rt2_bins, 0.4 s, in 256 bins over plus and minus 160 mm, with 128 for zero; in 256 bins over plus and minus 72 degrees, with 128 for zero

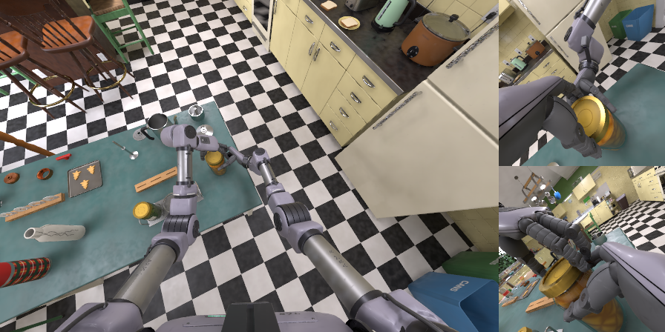R 557 145 127, -21 93 -29, 97 22 0, 84, tips 14 -4 125, 25 97 127, 5 93 125, -12 43 56, -28 40 51. L 554 155 174, 0 1 -100, -25 97 1, 92, tips 15 7 124, 25 -100 125, 5 -100 125, -11 -41 63, -27 -38 58. Base. Camera 216 -2 888, 37 -1 -93, -3 -100 0

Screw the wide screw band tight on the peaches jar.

0 128 128 128 128 128 128 71 128 128 128 128 128 128 128 128 128 128 128 128 128 128 128 128 128 128 128 127 200 12 128 128 128 128 128 128 128 128 128 128 129 129 128 128 128 128 128 128
